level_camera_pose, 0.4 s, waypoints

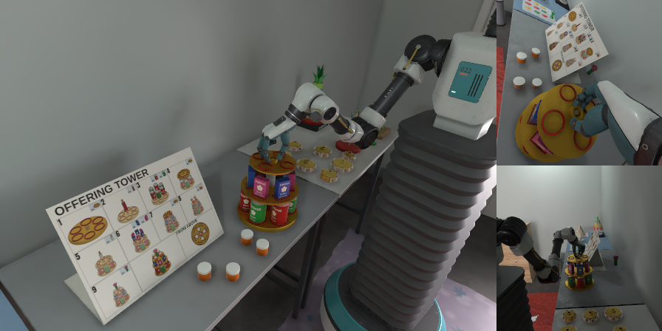R 113 495 912, 1 100 -2, -97 0 -24, 23, tips 15 27 124, 24 65 125, 6 65 125, -10 43 56, -22 42 51. Base. Camera 721, 3 50 86, 100 -6 0
R528624478501600498403500476023t500500500i500500500m500500500r500500500l500500500 B500500500

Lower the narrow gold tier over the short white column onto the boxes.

R528627478501600498403500476009t502521493i498489496m500491497
